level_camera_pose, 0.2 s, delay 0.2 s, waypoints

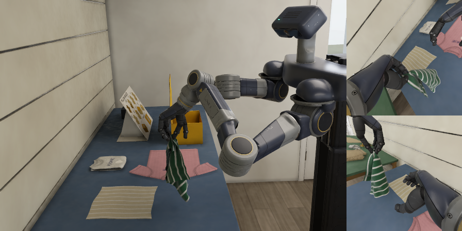R -10 484 1326, 4 85 -52, -89 -21 -41, 70, tips 15 4 124, 21 89 125, 4 89 125, -13 90 121, -27 90 109. L -20 417 1137, 0 100 0, 93 0 -36, 0, tips 15 -43 122, 21 -58 125, 4 -58 124, -13 -55 121, -27 -57 109. Base. Camera 728, -1 29 96, 100 4 0
R498621582504585448411479459070t500500500i500500500m500500500r500500500l500500500 L495604534500600500593500464000t500500500i500500500m500500500r500500500l500500500 B500500500

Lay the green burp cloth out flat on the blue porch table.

R498630579507573432405485473070r500499500l500502500 L495604534500600500593500463001t501495498i500504498m500501500l499499500
